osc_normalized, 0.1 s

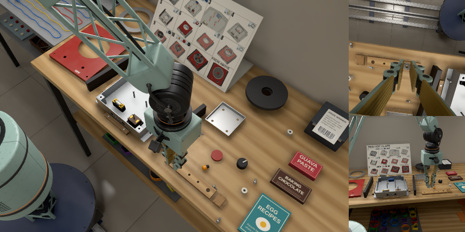R -138 -630 96, -1 -1 -100, 75 66 -1, 16. Base. Camera -534 -585 947, 54 -6 -84, -12 -99 0

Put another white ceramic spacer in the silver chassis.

[0.166, 0.011, 0.021, 0.000, 0.000, 0.000, 0.89, 0.000, 0.000, 0.000]
